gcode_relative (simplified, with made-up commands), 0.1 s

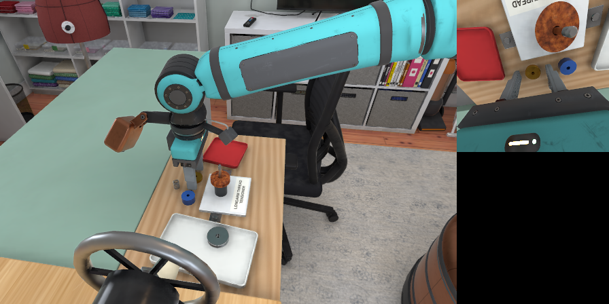R 899 396 764, 0 0 -100, -35 94 0, 50. Camera 587 770 1242, 39 -65 -65, -87 -50 -2

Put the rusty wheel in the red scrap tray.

G91 G1 X-0.1 Y0.1 Z10.0
